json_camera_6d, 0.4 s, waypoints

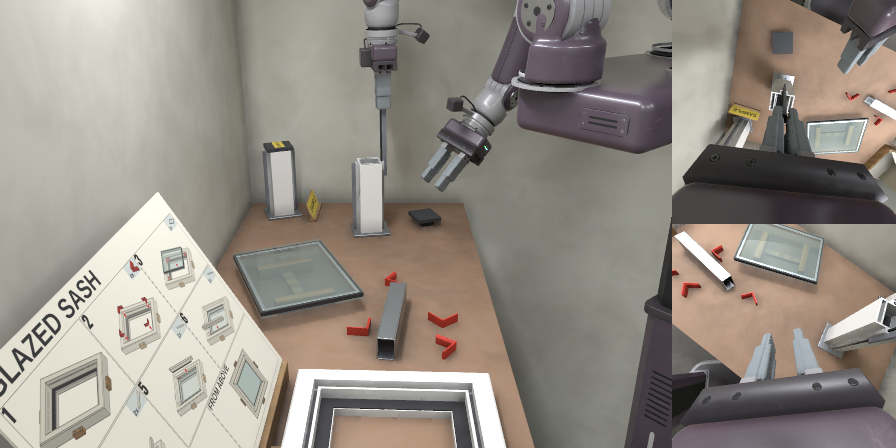R 201 -90 1296, -61 79 4, -63 -51 59, 28. L 100 -258 1359, 5 92 38, 8 38 -92, 9. Base. Camera 579, -3 -92 -38
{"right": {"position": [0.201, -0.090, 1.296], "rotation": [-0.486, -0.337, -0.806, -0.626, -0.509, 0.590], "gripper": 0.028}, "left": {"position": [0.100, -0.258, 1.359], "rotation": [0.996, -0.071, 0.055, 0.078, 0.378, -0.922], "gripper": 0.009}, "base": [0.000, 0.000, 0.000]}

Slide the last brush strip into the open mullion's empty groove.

{"right": {"position": [0.201, -0.090, 1.296], "rotation": [-0.487, -0.338, -0.805, -0.624, -0.510, 0.592], "gripper": 0.028}, "left": {"position": [0.102, -0.188, 1.388], "rotation": [0.996, -0.068, 0.057, 0.079, 0.381, -0.921], "gripper": 0.000}, "base": [0.000, 0.000, 0.000]}
